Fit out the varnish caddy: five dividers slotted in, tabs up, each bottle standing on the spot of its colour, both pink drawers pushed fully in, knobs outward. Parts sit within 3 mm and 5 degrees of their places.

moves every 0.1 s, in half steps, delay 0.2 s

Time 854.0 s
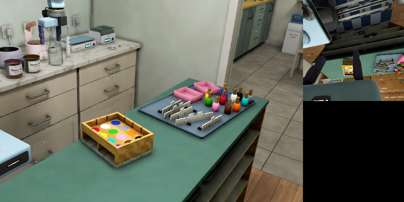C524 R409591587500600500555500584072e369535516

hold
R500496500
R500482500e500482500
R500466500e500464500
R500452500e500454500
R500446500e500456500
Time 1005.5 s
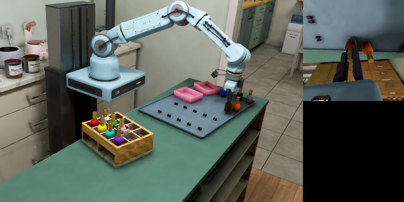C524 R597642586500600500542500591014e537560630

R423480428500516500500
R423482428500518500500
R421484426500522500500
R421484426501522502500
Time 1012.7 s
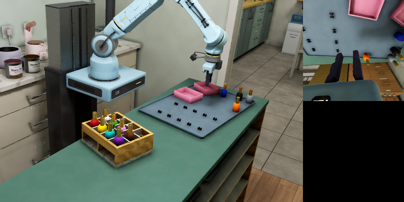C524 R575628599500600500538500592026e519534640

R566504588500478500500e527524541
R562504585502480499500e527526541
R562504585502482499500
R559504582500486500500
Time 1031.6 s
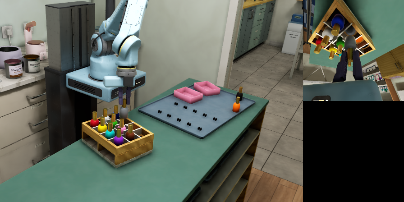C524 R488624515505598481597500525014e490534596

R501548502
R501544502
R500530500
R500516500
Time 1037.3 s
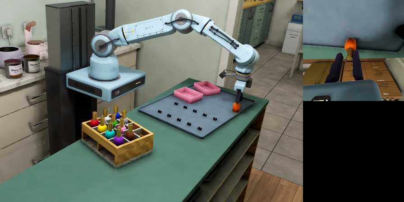C524 R610646594500600501536499593026e542570632

hold
R500500500500500500474
hold
hold
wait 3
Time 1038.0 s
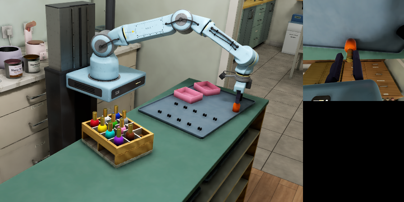C524 R610647594500600501536499593023e542570632

hold
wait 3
R500496500
R497482499
R493468494
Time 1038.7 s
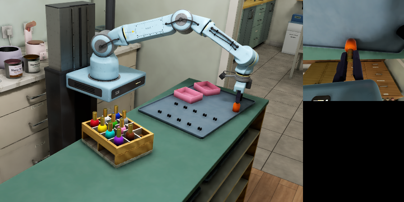C524 R610647594500600501536499593014e542570632

R475460480
R453460463500504500500
R431468448500510500500
R421478437500516500500
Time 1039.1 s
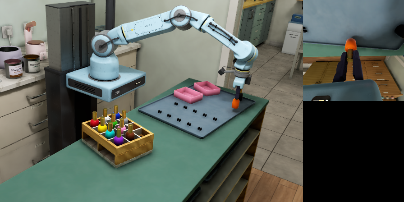C524 R606640591500600501537499593014e540566631

R414482431501520502500
R412482432501522502500
R413484434500522500500e468464479
R415484433500522500500
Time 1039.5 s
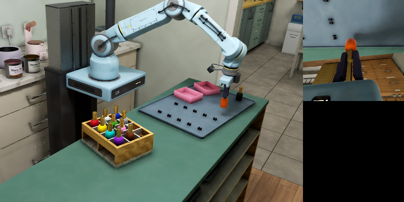C524 R589635578500600501548499588014e532554627

R413484434498522501500
R413484434500522500500
R413484434500522500500
R414484431501522502500
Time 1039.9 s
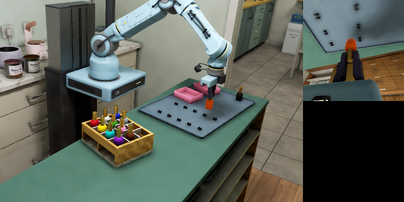C524 R570632564500600500562499579014e525547622

R414482431500524500500
R415484435500524500500
R413484434500522500500
R415484433500522500500e473496466
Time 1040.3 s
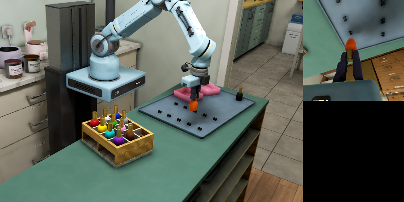C524 R551628549501600501575499567014e517542614

R415484433500522500500
R413484434499522503500
R412482432498524501500
R415484435500522500500
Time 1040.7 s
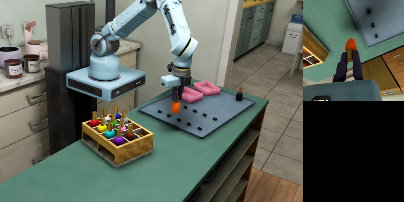C524 R530624533500600501586500551014e509541604

R415484435500522500500
R415484433500522500500
R416484437500520500500
R418486436500516500500
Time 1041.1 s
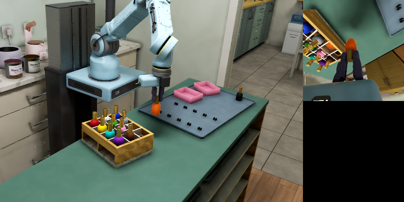C524 R512621519501600500593499536014e501542595

R431498446500510500500
R450510462500506500500e483522468
R472520479
R491524493
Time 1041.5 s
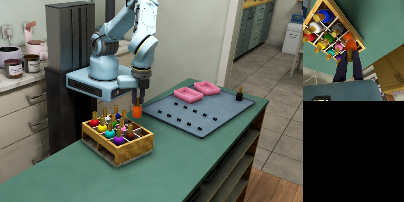C524 R498620508501600501596499529014e494545587

R500516500
R500506500
hold
hold
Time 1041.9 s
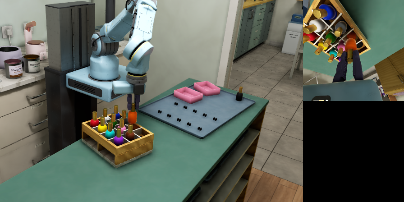C524 R496624506501600500596499528014e494548584

R500514500
R500532500
R500544500
R500546500
R500538500
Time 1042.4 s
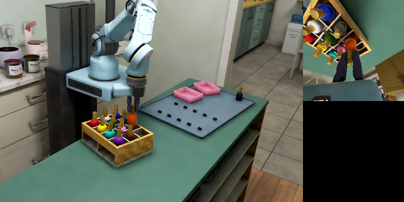C524 R496627506500600500596499528014e494549583

R502524499
R500508500
hold
hold
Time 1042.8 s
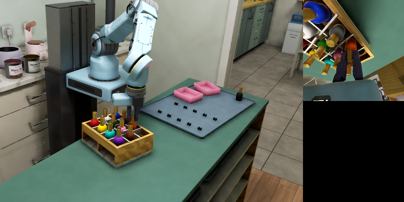C524 R496635506501600501596499528014e495552581

R500502500500500500512
hold
hold
hold
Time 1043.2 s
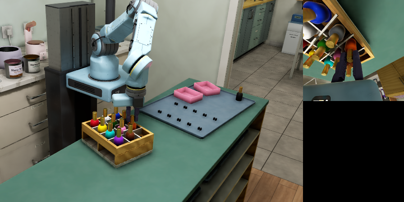C524 R496635506501600500596499528020e495552581

R501496502
R501484502
R503468503
R510452509
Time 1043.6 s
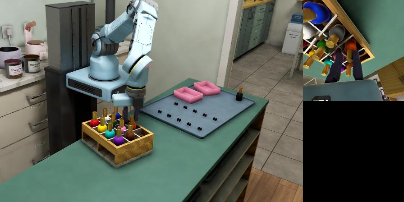C524 R496635507501600500596499528026e495552581

R521448520500498500500
R543464541500494500500
R564488562500492500500
R578500574500486500500e540472561
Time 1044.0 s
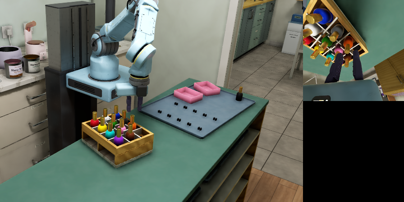C524 R499625510501600500596499529026e495548585

R578502576500482500500
R578502574500480500500
R578504574500478500500
R578504576500478500500
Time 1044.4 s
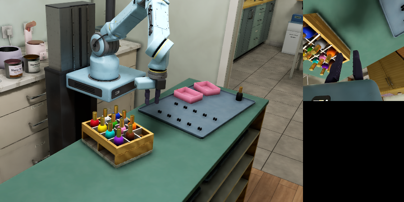C524 R515625525501600500592499539026e503541597

R576504575500478500500
R576504575500476500500
R579504578500476500500e527492552
R578502576500478500500e528498549
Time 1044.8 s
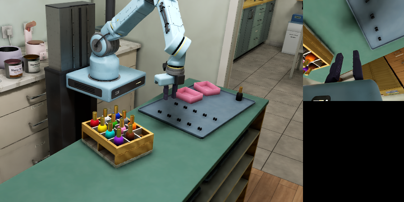C524 R532626542501600500584499554026e508537609

R580504575502476499500e525500546
R578504576502476499500
R576504575501478502500
R578502574500478500500
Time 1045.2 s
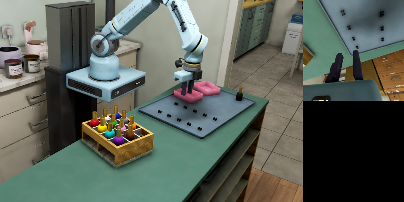C524 R549626558501600500573499568026e514536620

R580504575500478500500
R578504576500476500500
R576504577500476500500
R578504574500478500500
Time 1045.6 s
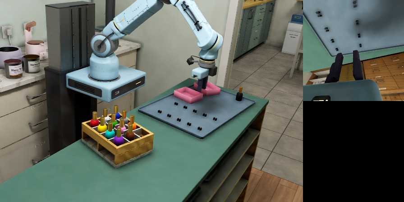C524 R566627575500600500561500579026e519537628

R578504574500478500500
R578504574500478500500e531524535
R578502576500476500500e532528537
R578504576500476500500e532532532
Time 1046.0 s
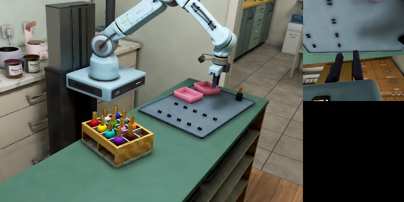C524 R583628591500600500546500589026e524541635

R579506578502478499500e531536528
R578504576502478499500e532542526
R576504575500478500500
R576504575500482500500
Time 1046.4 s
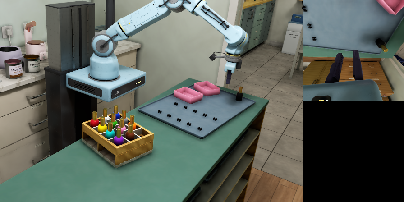C524 R600629608500600501530499595026e532548642

R574506571499486498500
R560514558499492498500
R546522544500496500500
R527526524
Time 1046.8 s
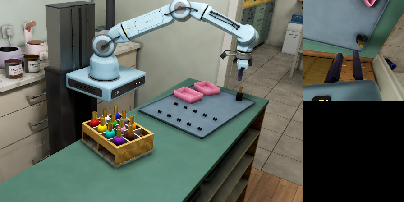C524 R616630624500600500517500598026e539559647

R510526509
R501514502
hold
hold
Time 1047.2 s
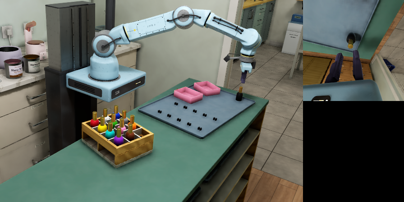C524 R621635628499600500517500599026e544568649

hold
R500510500
R501520502
R499524503
R500524500
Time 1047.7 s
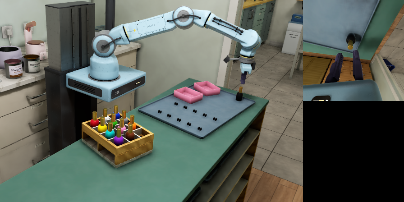C524 R621637628500600500517500599026e544568649

R499530498
R501536497
R499530498
R499520498
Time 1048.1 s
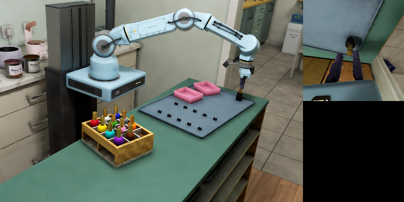C524 R621643628500600500517500599026e545571649

R499508498
hold
R500500500
hold
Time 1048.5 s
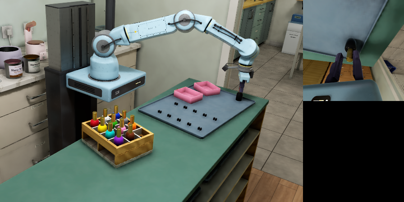C524 R621647628500600500517500599026e545572649

R500500500500500500474
hold
hold
hold
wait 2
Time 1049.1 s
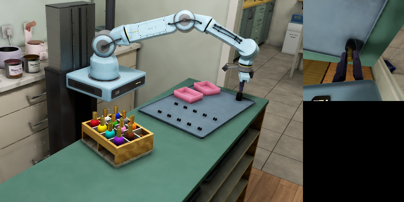C524 R621647628500600500517500599014e545572648

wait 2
R500498500
R499484498
R495470493
R480460478
R462462459500502500500
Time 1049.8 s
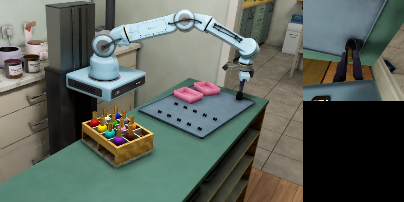C524 R620644628500600500517500599014e545572648

R445468438502508499500
R433480426500512500500
R429486421500516500500e469448478
R426486420500520500500
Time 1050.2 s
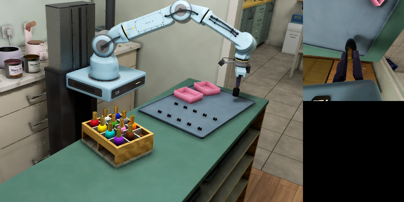C524 R611637617500600501520499598014e540561645

R429486421500520500500
R429488421501522502500
R429486421501522502500
R429486421498522501500
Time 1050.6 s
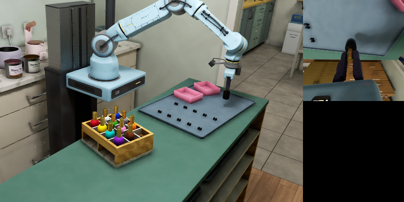C524 R596635600501600501534499594014e533551640

R429486421498520501500
R430486423500522500500
R428486419500522500500
R428486419500522500500e478488466
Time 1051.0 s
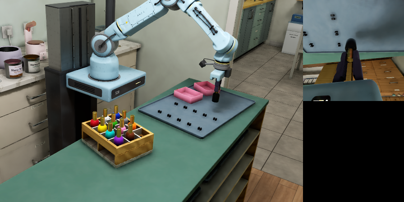C524 R580632583500600500549500587014e527544632

R430488423500522500500
R430486423500522500500
R426486420501522502500
R428488419501522502500
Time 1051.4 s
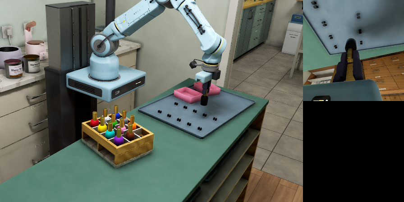C524 R563628564501600501565499576014e520540622

R429488421500522500500
R430486423500520500500
R430486423498520501500
R429488421498522501500
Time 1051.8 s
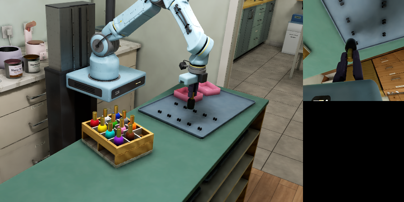C524 R549626549500600501575499566014e515540614

R428488419500522500500e479514453
R429486421500522500500e478518451
R430486423500522500500e475518450
R428486423500522500500
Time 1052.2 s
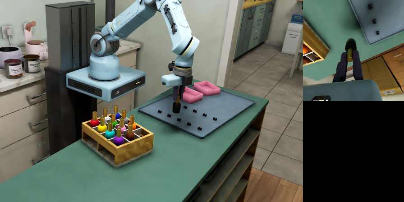C524 R534623531500600501584499553014e510542604

R428488419500522500500
R430488423500520500500
R429488421500516500500
R433490426500512500500
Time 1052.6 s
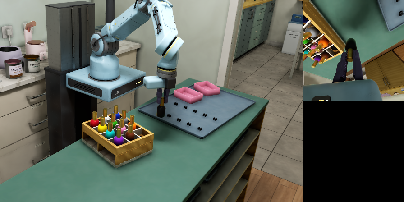C524 R519620515500600501592500539014e504546593

R447502439498508501500
R460512456
R478520477500502500500
R492522490
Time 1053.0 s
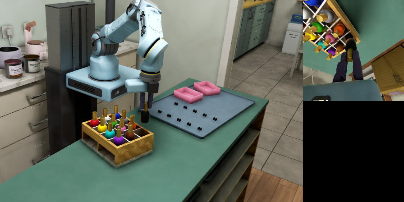C524 R505620500500600501595500531014e495554580

R500516500
hold
hold
hold
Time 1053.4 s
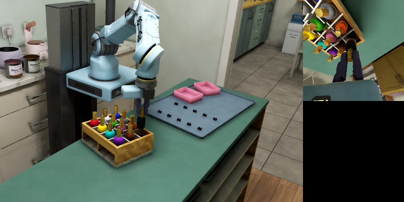C524 R503624498500600501595500531014e494557577

R502516499
R502532499499500498500
R502544499
R500546500
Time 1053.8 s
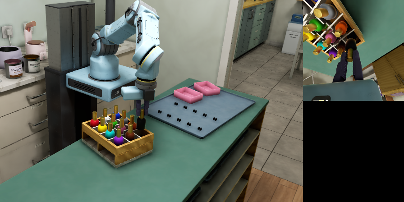C524 R504626498500600501595500531014e494557577

R500538500498500501500
R500524500
R501510502
hold
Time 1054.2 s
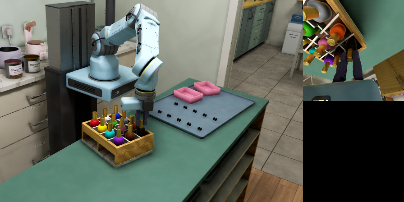C524 R504634498500600500595500531014e495560576

hold
R502502499500500500510
hold
R500492500
R501474502e502492506
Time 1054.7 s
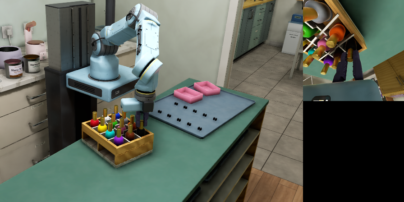C524 R504635498500600500595500531014e495561576

R505458507e503484514
R510452520500500500492e505470522
R517460543e512454540
R531480572499498498500e527442562
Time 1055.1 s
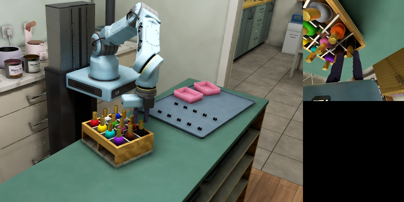C524 R504630499500600500595500531024e496559577

R542500593497496499500
R542508599496498500500
R542508599496498500500
R544510599495496498500
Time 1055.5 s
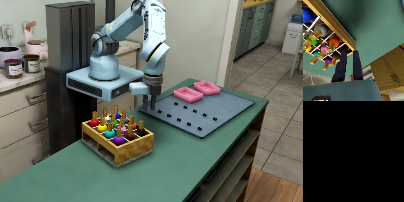C524 R511625513501600499595499532016e501547590

R547510600495494498500
R545510600496496500500
R546510602496496500500
R545510600497496497500e513474575
